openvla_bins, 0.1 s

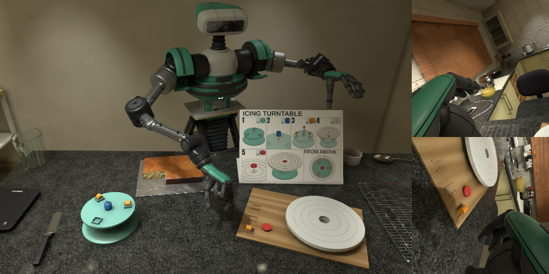R 39 223 1027, -11 99 -7, 98 10 -16, 27, tips 15 18 125, 15 75 125, 7 43 74, -10 40 66, -21 39 60. L 476 -128 1114, 4 97 -23, -38 23 90, 96, tips 15 12 123, 21 -106 124, 4 -106 125, -13 -107 122, -28 -104 102. Base. Camera 787, 0 -88 -48

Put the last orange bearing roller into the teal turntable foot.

145 133 128 128 133 131 70 128 128 128 128 128 128 128 128 128 128 128 128 128 128 128 128 128 128 128 128 128 255 128 128 128 128 128 128 128 128 128 128 128 128 128 128 128 128 128 128
